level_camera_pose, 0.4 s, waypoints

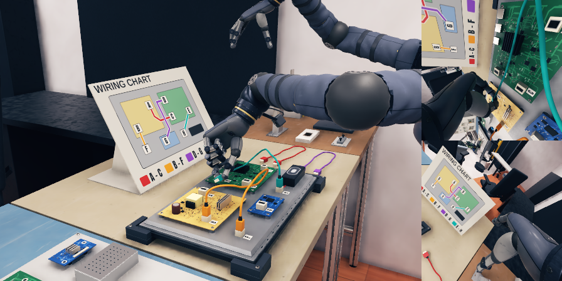R 127 85 1246, 0 100 0, -96 0 28, 96, tips 15 -12 123, 21 106 124, 4 106 125, -13 107 122, -28 104 102. L 21 342 807, -16 68 -72, 75 -39 -54, 1, tips 16 -35 124, 17 -57 125, 7 -44 65, -10 -41 58, -21 -40 52. Camera 425, 0 31 95, 100 0 0
R532521561500600500404500528096t500500500i500500500m500500500r500500500l500500500 L505585452484568428575461446001t500500500i500500500m500500500r500500500l500500500

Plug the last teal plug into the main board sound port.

L508575455498585447576467444000t501491497i500509497m500500499r499498498l500499499
